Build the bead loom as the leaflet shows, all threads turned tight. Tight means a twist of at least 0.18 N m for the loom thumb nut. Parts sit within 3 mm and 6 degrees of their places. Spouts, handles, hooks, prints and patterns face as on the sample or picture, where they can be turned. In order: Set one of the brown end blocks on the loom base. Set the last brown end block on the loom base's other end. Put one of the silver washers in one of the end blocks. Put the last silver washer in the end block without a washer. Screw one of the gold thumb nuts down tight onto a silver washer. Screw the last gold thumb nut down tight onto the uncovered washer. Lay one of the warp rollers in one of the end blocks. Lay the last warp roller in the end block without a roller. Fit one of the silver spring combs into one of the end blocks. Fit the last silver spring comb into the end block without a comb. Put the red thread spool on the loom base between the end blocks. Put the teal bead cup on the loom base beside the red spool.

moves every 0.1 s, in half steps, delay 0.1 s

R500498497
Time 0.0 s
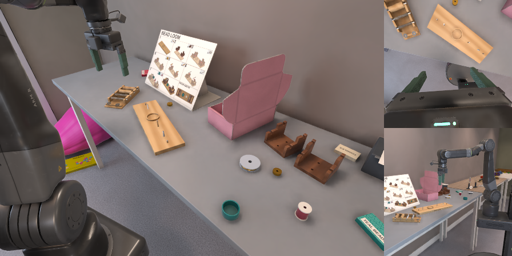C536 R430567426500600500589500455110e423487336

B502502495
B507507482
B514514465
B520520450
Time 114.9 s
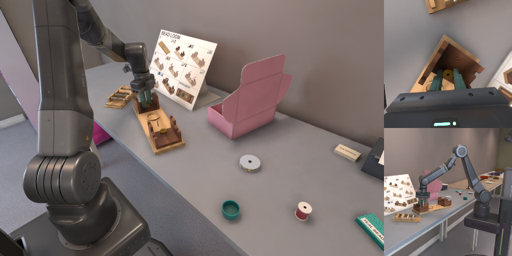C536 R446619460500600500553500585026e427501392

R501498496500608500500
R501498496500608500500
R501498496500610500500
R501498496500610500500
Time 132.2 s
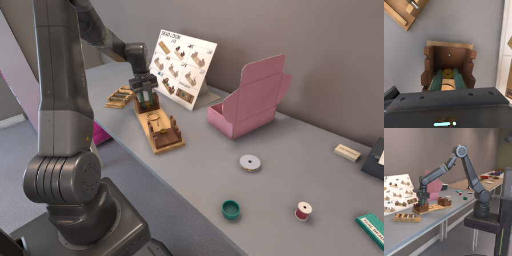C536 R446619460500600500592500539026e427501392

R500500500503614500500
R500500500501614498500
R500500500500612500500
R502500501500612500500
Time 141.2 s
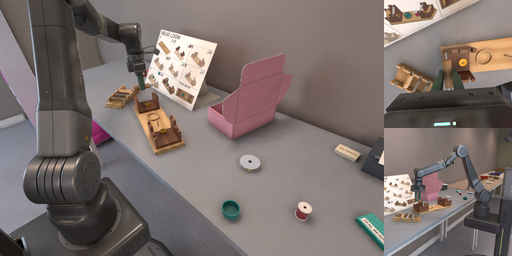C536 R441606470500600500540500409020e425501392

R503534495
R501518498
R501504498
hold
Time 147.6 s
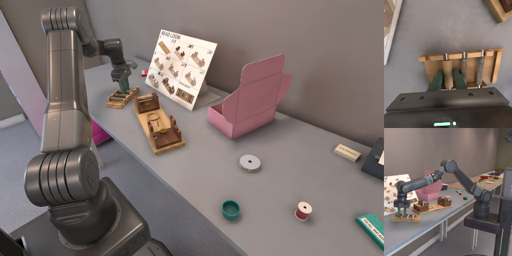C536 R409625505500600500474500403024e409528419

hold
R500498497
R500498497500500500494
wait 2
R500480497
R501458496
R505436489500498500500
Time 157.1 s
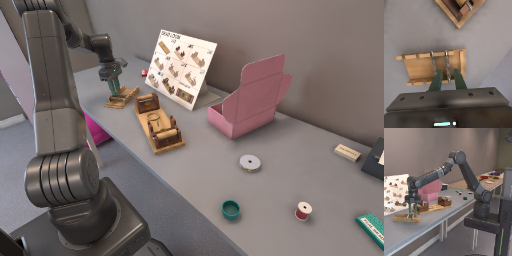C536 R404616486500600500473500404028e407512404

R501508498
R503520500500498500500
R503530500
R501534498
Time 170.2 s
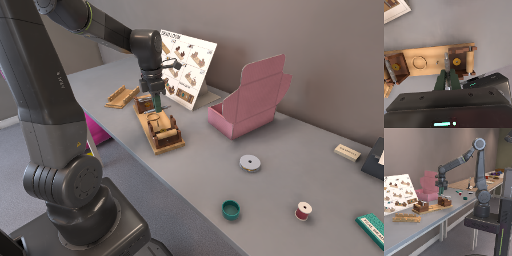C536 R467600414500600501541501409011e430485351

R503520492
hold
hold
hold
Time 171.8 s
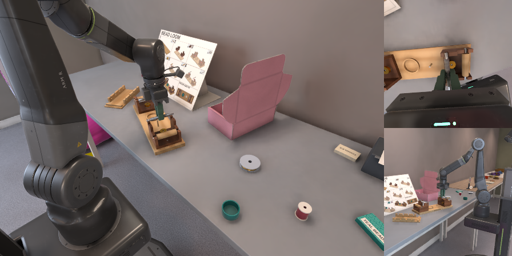C536 R469605412500600500542500409011e431486352

R501510498
R501510498
R500508500
R500508500
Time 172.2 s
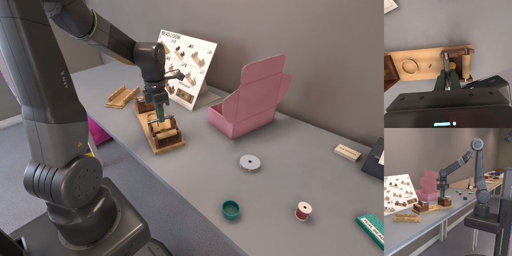C536 R469608412500600500542500409011e432486354

R500510500
R500510500
R500510497
R500506497
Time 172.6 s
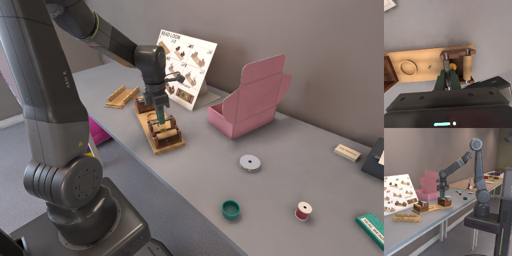C536 R469610412500600500542500409011e433486356

hold
hold
R500500500500500500510
R500500500500500500508
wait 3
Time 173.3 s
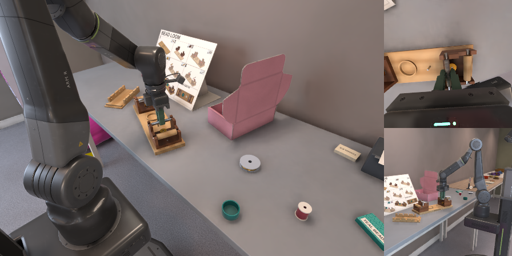C536 R469611412500600500542500409019e433487357

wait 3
R500482497500500500527
R503462495
R521454481
R543456464500498500500
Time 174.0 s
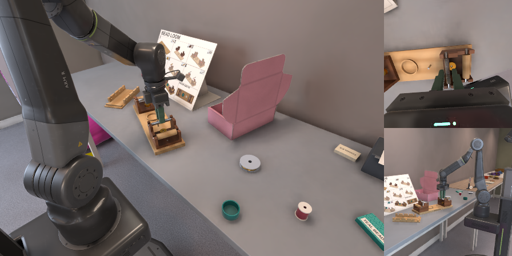C536 R470605411500600500542500409019e432485351

R568470443500496500500
R587486427500496500500
R594498420500496500500
R596504416500494500500
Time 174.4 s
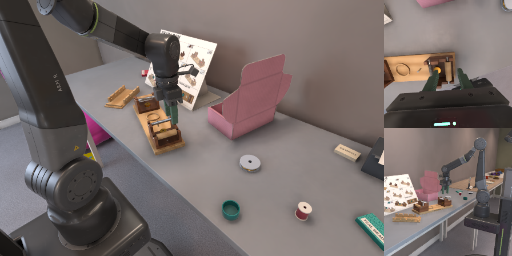C536 R483600400500600501544501410046e433485346

R599506416498494499500
R599508416498494499500
R599508416498494499500
R599508416498494499500
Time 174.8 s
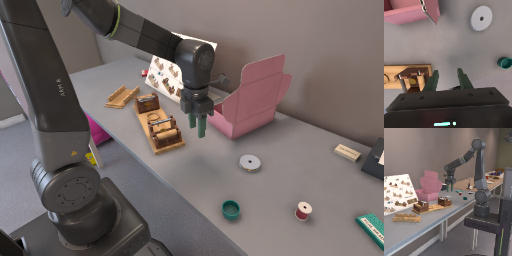C536 R504601382499600501548501412046e440486347

R599508416498494499500
R599508416500494497500
R598508418500494497500
R598508418497494498500
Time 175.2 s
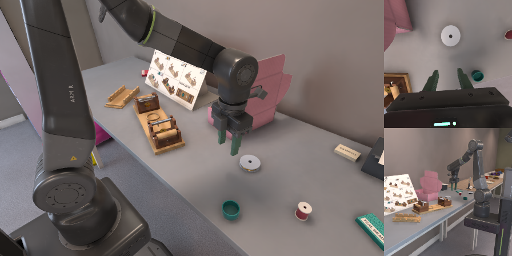C536 R526603363499600501552502414046e454488347

R599508416
R599510416498496499500
R597514419500494500500
R593518421
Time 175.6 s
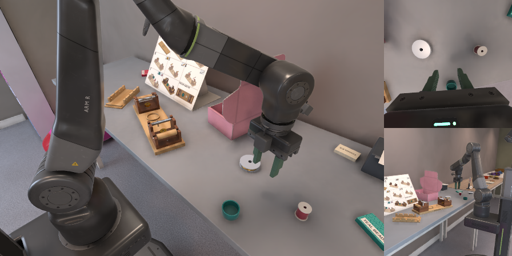C536 R548604345499600501555501416046e471494344

R578526432498498499500
R559532449
R536536469
R518534486500500497500
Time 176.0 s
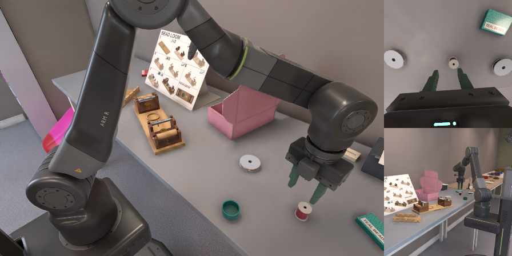C536 R565610330499600501556501417046e487503339

R505520496
hold
R497498500
hold
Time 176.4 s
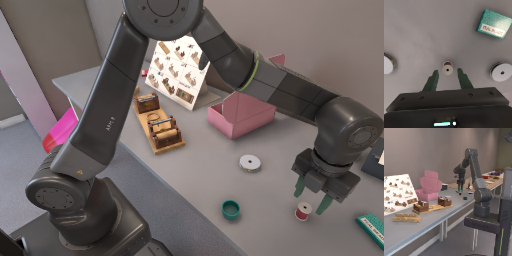C536 R568615328500600500556500417046e490506338

hold
hold
R496498502
R494496501
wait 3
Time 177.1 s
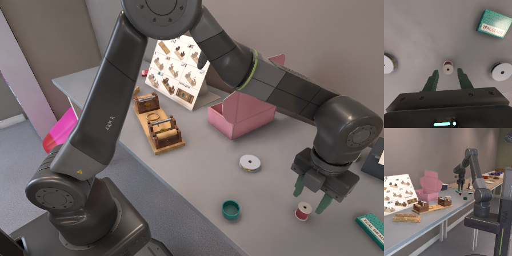C536 R567615328500600500557500417046e490506338

R497516500
R494532501
R494542501
R497544500
R499542502
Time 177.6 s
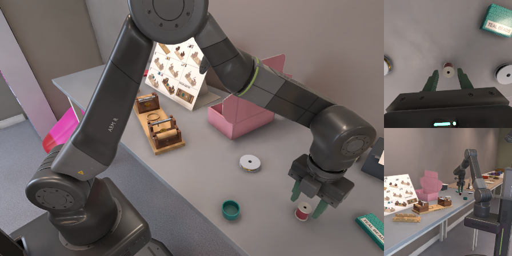C536 R567621329500600500556500417046e493508339

R497534500
R497516500
hold
R497498500
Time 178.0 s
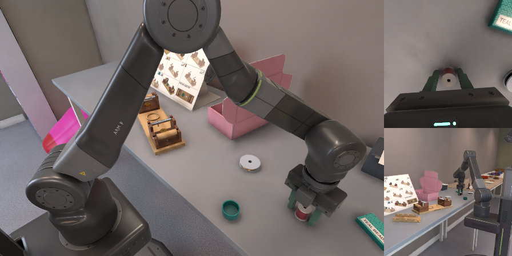C536 R567628329500600500557500417046e496511339

hold
R498498499500500500480
R498498499
hold
hold
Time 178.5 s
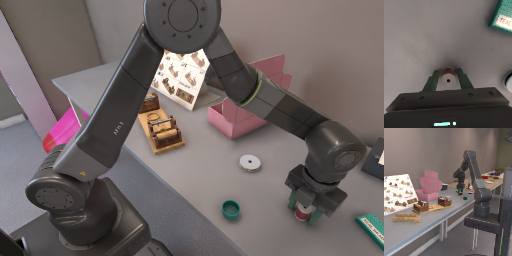C536 R567628329500600500556500417043e496511339

hold
R497498500
R497498500500500500494
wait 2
R497480500
R496460502
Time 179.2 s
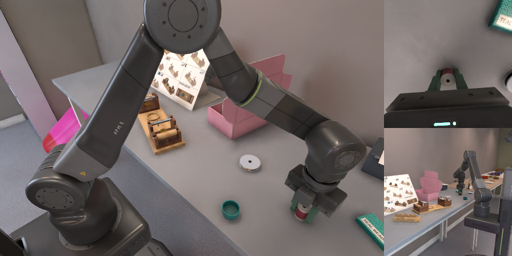C536 R567627329500600500556501417030e495510339

R486446510500498500500
R471444524
R448448546500496500500
R426456565500496500500
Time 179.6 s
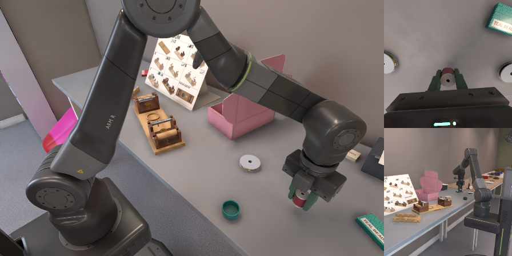C536 R563617332500600500557500418030e489505340

R416468577500496500500
R410478581500494500500
R409482583500494500500
R406482583502494501500
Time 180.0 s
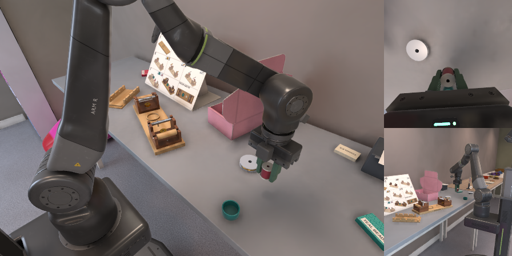C536 R544611350500600500561499421030e473496346

R406484583502494501500
R409484583502494501500
R409482583502494501500
R408482584502494501500
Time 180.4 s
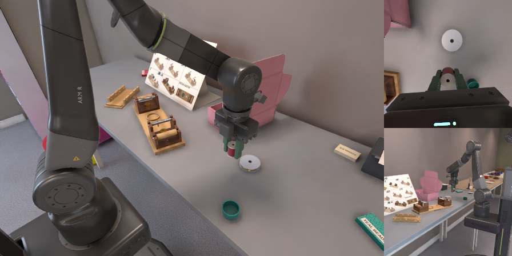C536 R524607368500600500564500423030e457490349

R408484584500494500500
R409484583500492500500
R409484583502492501500
R411484584502494501500
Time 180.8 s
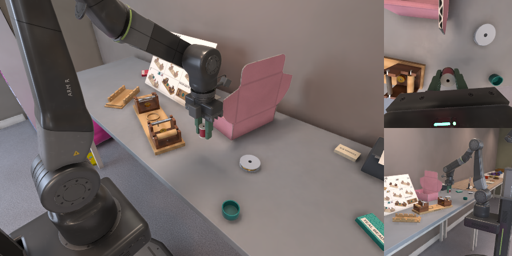C536 R502603388501600500569499427030e441486350

R410484585502494501500
R410484585502494501500
R411488584500494503500
R411494584500494503500
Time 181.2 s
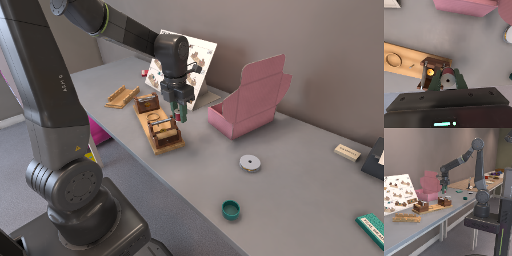C536 R484600404501600500572499430030e435485350

R412508582502496501500
R417524579502496501500
R437542561
R459554540502498501500
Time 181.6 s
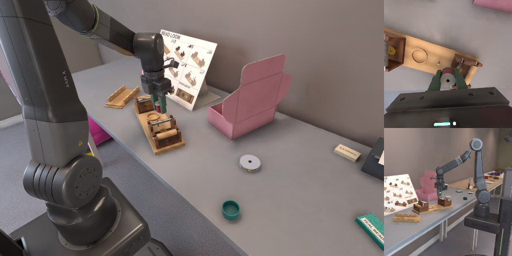C536 R466604421501600500574499433030e432486357

R481550520
R491538509
R499520502
R500506500
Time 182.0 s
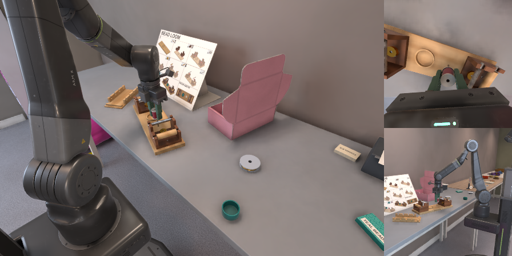C536 R462614426500600500574500433030e432489367

hold
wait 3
R502500497
hold
hold
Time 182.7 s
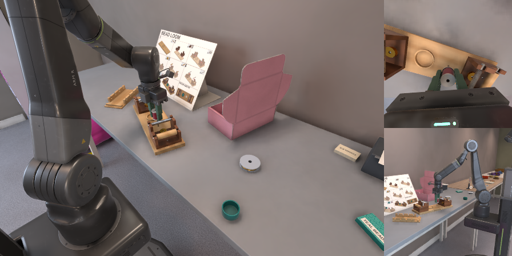C536 R462614425500600500574500433030e432489367

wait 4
R501502498
R501506498
R501508498
R501510498
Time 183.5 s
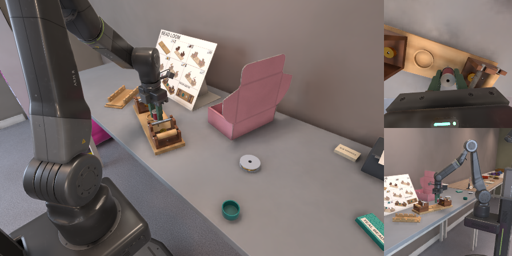C536 R462615425500600500574500433030e433490368

R501510498
R501510498
R501508498
R500508497
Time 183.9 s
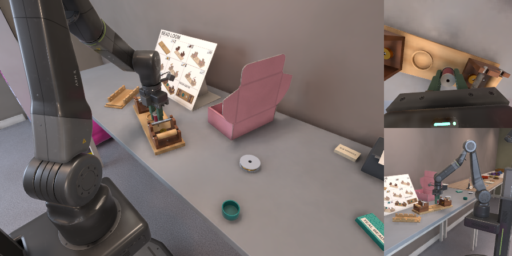C536 R462617425500600500574500433030e433490370

R501512498
R501510498
R501510498
R501510498
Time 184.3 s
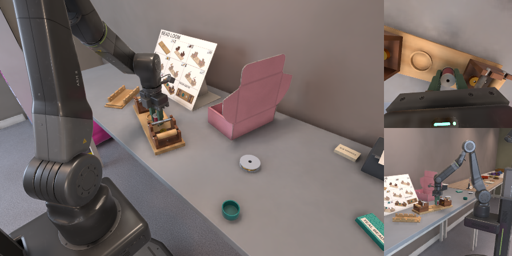C536 R462620425500600500574500433030e434491371

R501510498
R500508497
R500508497
R501510498
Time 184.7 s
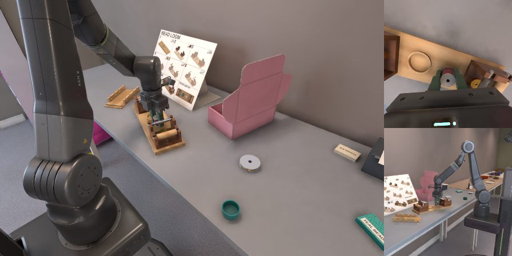C536 R462622425500600500574500433030e434492373

R501510498
R501510498
R500508497
hold
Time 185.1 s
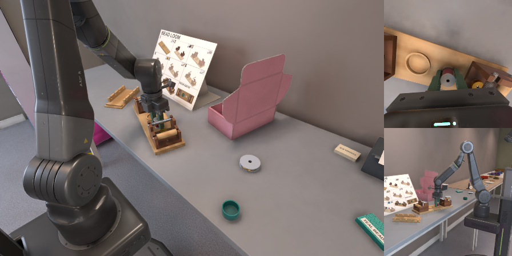C536 R462624425500600500574500433030e434493375

hold
R501500498
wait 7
R501500498500500500510
hold
hold
hold
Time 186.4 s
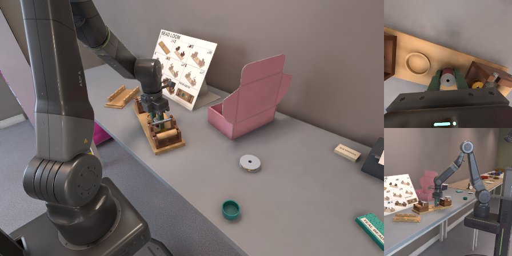C536 R463624425500600500574500433040e435493375

R498498499
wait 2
R501496498500500500519
R501482498
R500466497
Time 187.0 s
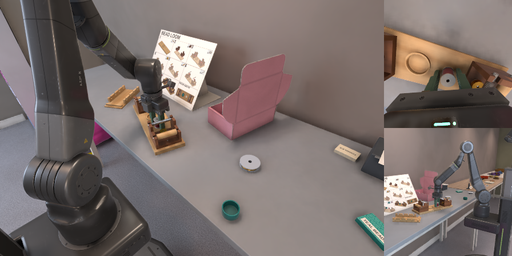C536 R463623425500600500574500433040e434492374

R500444497
R502426497
R515416489
R531420478
